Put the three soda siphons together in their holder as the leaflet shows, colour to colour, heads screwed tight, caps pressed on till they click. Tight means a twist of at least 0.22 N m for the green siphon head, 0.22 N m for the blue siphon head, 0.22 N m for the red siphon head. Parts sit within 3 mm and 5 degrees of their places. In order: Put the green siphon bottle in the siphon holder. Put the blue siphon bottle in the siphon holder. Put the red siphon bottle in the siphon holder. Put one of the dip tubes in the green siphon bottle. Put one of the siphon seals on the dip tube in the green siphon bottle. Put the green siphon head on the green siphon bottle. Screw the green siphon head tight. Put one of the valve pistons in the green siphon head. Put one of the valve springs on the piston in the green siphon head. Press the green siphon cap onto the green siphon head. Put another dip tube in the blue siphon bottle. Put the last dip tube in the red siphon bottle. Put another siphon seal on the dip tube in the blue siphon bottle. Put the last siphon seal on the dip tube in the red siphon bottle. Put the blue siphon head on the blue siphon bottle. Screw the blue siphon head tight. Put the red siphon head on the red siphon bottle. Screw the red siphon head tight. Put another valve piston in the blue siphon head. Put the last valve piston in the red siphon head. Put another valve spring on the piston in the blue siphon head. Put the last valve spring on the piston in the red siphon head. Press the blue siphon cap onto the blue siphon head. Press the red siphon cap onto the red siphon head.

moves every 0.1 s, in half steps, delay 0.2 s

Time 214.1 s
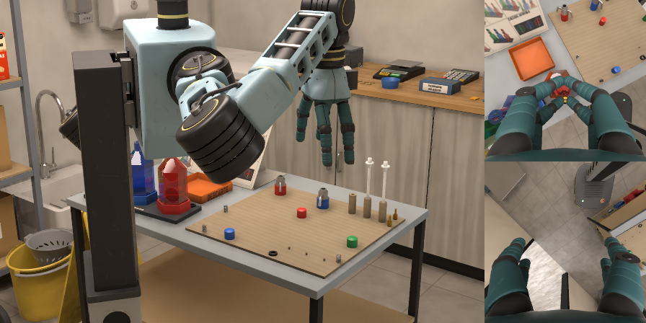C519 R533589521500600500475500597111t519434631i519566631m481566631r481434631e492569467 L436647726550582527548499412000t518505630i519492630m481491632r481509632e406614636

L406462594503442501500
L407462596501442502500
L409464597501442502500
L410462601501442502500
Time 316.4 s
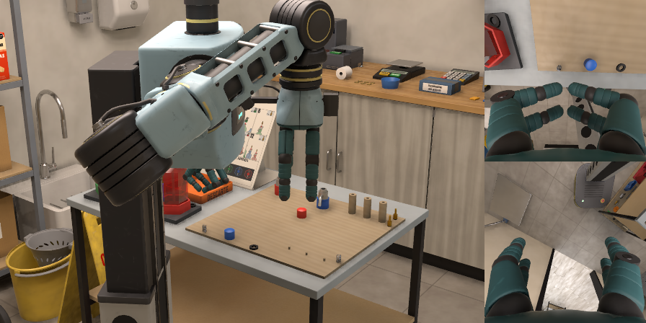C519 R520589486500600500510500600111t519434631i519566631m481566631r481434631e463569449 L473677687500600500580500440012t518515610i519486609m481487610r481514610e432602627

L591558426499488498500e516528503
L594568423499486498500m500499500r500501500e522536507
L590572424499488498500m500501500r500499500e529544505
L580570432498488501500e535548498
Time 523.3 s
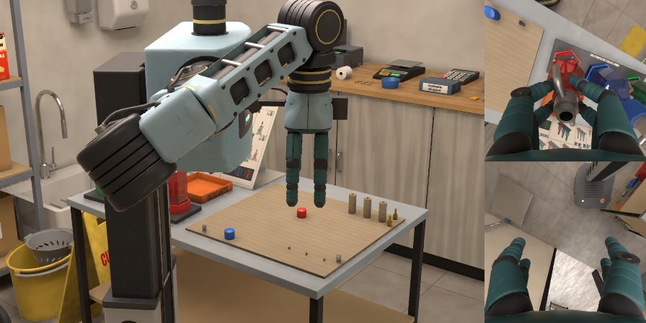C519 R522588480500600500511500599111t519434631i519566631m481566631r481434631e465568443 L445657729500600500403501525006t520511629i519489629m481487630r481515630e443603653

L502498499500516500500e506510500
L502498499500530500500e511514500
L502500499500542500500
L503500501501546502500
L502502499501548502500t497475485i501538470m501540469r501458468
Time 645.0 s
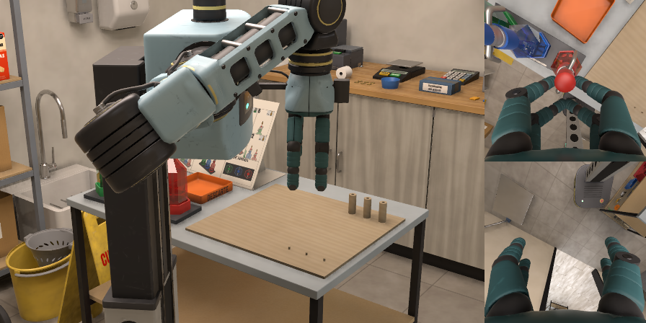C519 R523582479500600500511500599111t519434631i519566631m481566631r481434631e465562443 L445644724498599510599503490021t519518630i519481631m481496625r481506626e444603644

L501514502
L501510502
L501506502
L501502502
L501498502
L501496502t499470485i501546466
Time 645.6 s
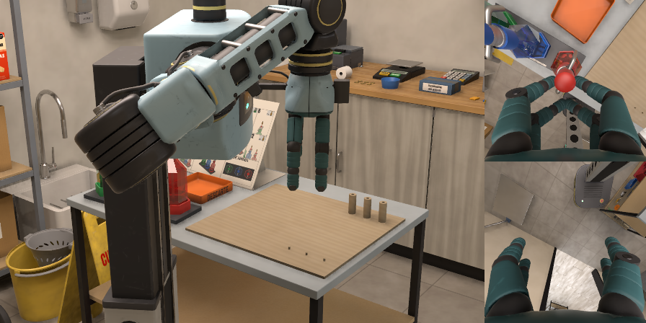C519 R522582479500600500511500599111t519434631i519566631m481566631r481434631e465562443 L445644724498599511599503490021t519518630i519481630m481496625r481506626e444603643

L501494502i501546466
Li501546466
Li501546466
Li501546466
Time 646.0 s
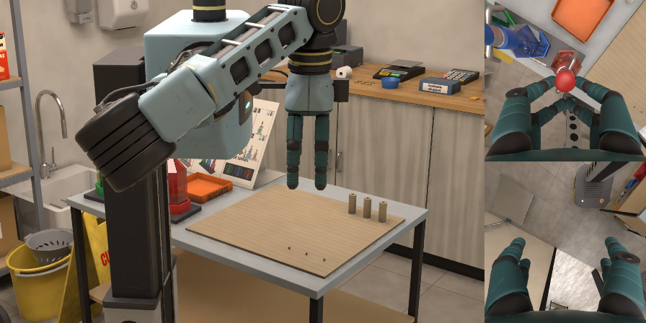C519 R522582480500600500511500599111t519434631i519566631m481566631r481434631e465562443 L445644724499600510600502490021t518518630i519481631m481496625r481506626e443603644

Li501546466
Li501546466
Li501546466
Lt500484494i501527487m500515491r500484491
Lt501500500i500499500m500499500r500499500
Lt500502500i500498500m500498500r500502500
Lt500504500i500496500m500496500r500504500
Lt500510500i500491500m500485502r500515502
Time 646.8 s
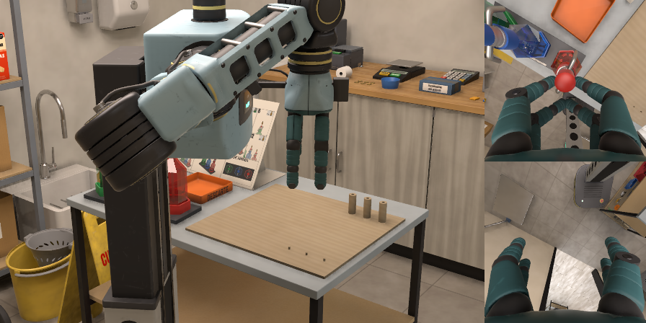C519 R522582480500600500511500599111t519434631i519566631m481566631r481434631e465562443 L445644724498600509600502490024t518520630i519479631m481494626r481507627e443603644

Lt500525500i500478500m500470505r500529504
Lt500520501i500481500m500470505r500529504
Lt500512500m500477503r500522502
Lm500487501r500513501
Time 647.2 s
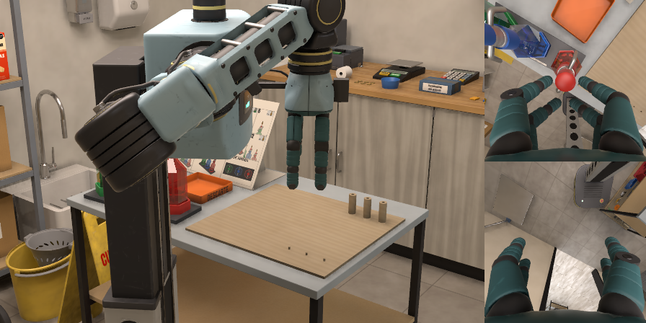C519 R522582479500600500511500599111t519434631i519566631m481566631r481434631e465562443 L444643724498600510600503490054t518537631i519466631m481476630r481525630e443603644

hold
hold
hold
L502496499
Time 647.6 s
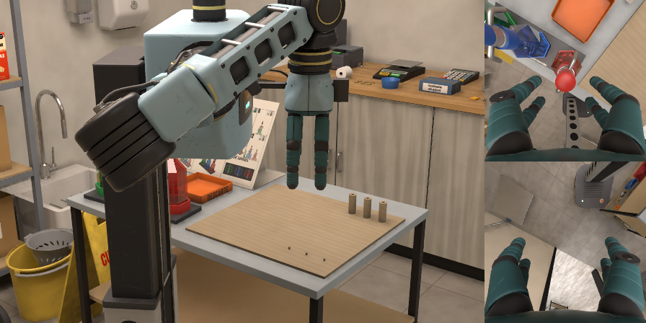C519 R522582479500600500511500599111t519434631i519566631m481566631r481434631e465562443 L444643724498600510600503490069t518543631i519458631m481459632r481541631e443603644

L502488499
L502472499
L503456497
L510444486
L517438471
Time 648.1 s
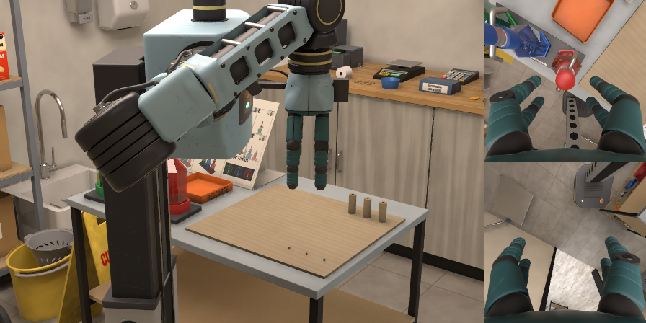C519 R522582480500600500511500599111t519434631i519566631m481566631r481434631e465562443 L445641724498600510600503490069t518543631i519458631m481458632r481542631e443602644

L527436450
L537440430
L542448420
L544458419
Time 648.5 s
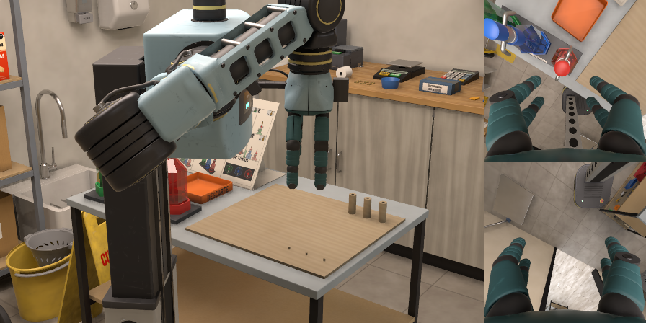C519 R522582480500600500511500599111t519434631i519566631m481566631r481434631e465562443 L447631719498599510600503490069t518543631i519458631m481458632r481542631e441601640

L537466430
L528476448
L519486468
L510494486
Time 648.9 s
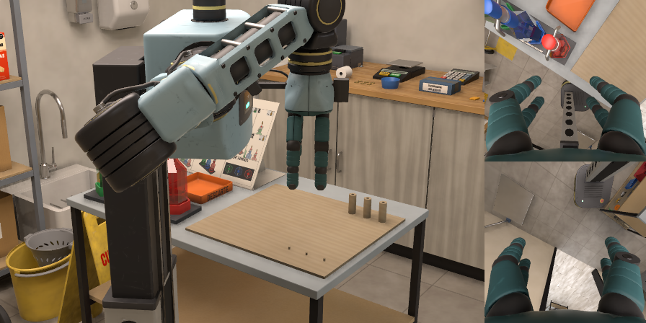C519 R522582479500600500511500599111t519434631i519566631m481566631r481434631e465562443 L454623706498599511599503490069t518543631i519458631m481458632r481542631e441602633

hold
hold
hold
hold
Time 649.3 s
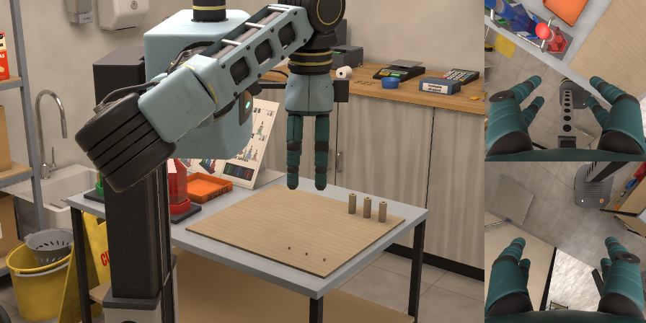C519 R522582479500600500511500599111t519434631i519566631m481566631r481434631e465562443 L455622703498599510599503490069t518543631i519458631m481458632r481542631e441603632

hold
hold
hold
hold
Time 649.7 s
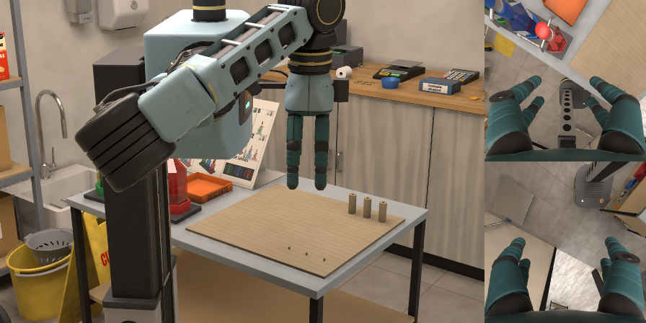C519 R522582479500600500511500599111t519434631i519566631m481566631r481434631e465562443 L455622703498600510600503490069t518543631i519458631m481458632r481542631e441602632

hold
hold
hold
hold
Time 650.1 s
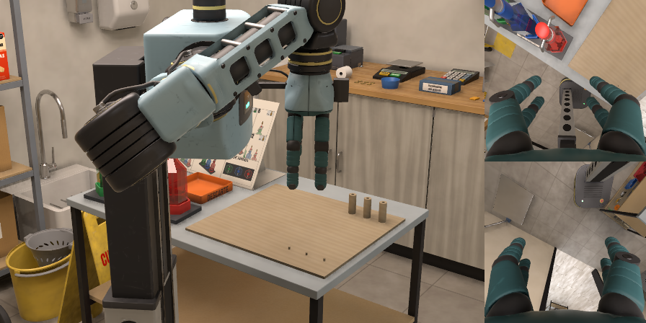C519 R522582479500600500511500599111t519434631i519566631m481566631r481434631e465562443 L455622703498600510600503490069t518543631i519458631m481458632r481542631e441602632

done
